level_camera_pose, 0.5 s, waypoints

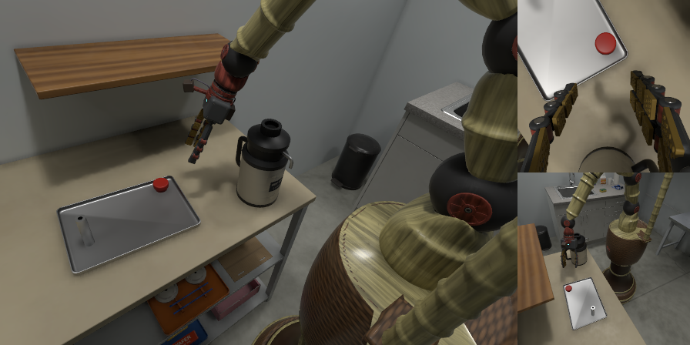R -103 507 652, -35 93 -7, -14 3 99, 68. Base. Camera 1454, 10 65 75, 99 -16 0
R474627413465593493486503599068 B500500500

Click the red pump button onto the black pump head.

R453649411451587490479499598068
